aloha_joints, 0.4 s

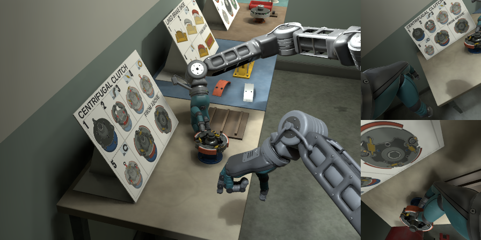R joints 58 65 -73 84 128 -73 88, 512 -271 58, -10 99 -8, 1 -8 -100, 4, tips 16 33 124, 16 59 125, 7 45 63, -10 43 56. L joints 82 54 -79 129 57 -77 60, 469 118 159, 0 0 -100, -95 30 0, 56, tips 15 2 124, 15 -95 126, 6 -44 74, -10 -40 66. Torso joints 288. Base. Camera 656 793 802, -6 -84 -55, -100 7 1
[1.431, 0.940, -1.385, 2.260, 1.003, -1.339, 1.041, 0.58, 0.015, 0.002, 0.124, 0.015, -0.095, 0.126, 0.006, -0.044, 0.074, -0.010, -0.040, 0.066, 1.015, 1.143, -1.268, 1.462, 2.242, -1.268, 1.533, 0.04, 0.016, 0.033, 0.124, 0.016, 0.059, 0.125, 0.007, 0.045, 0.063, -0.010, 0.043, 0.056, 0.288, 0.000, 0.000, 0.000]

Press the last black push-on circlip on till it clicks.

[1.431, 0.939, -1.385, 2.259, 1.003, -1.339, 1.041, 0.58, 0.015, 0.002, 0.124, 0.015, -0.095, 0.126, 0.006, -0.044, 0.074, -0.010, -0.040, 0.066, 1.014, 1.146, -1.266, 1.457, 2.243, -1.274, 1.529, 0.00, 0.018, 0.049, 0.118, 0.019, 0.043, 0.119, 0.007, 0.045, 0.063, -0.011, 0.042, 0.056, 0.288, 0.000, 0.000, 0.000]
